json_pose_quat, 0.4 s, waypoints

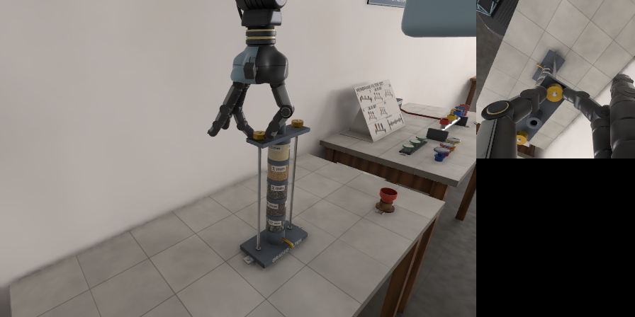R 583 10 374, 0 1 -100, 76 65 1, 23, tips 0 -26 175, 30 101 174, 0 20 178, -30 95 176. Base. Camera 107 344 568, 79 -46 -42, -51 -86 -2
{"arm": {"position": [0.583, 0.010, 0.374], "rotation": [0.001, -0.420, -0.907, -0.004], "gripper": 0.023, "thumb": [0.000, -0.026, 0.175], "index": [0.030, 0.101, 0.174], "middle": [0.000, 0.020, 0.178], "ring": [-0.030, 0.095, 0.176]}, "base": [0.000, 0.000, 0.000]}

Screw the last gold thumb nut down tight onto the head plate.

{"arm": {"position": [0.582, 0.010, 0.375], "rotation": [0.002, -0.703, -0.711, -0.002], "gripper": 0.009, "thumb": [0.000, -0.014, 0.171], "index": [0.030, 0.108, 0.170], "middle": [0.000, -0.002, 0.169]}}
